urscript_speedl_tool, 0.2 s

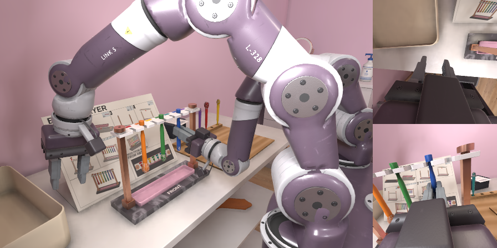R -28 295 738, -73 -18 66, 67 1 74, 11. L -254 282 436, -26 96 7, 77 16 62, 42. Base. Camera 486, 0 35 94, 100 1 0

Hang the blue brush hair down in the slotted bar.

speedl(in_tool([0.000, -0.004, -0.001, 0.00, 0.03, 0.00]), a=5) # right
rq_move(184) # right
speedl(in_tool([0.000, 0.000, 0.000, 0.00, 0.00, 0.00]), a=5) # left
rq_move(141) # left
set_base([0.000, 0.000, 0.00])
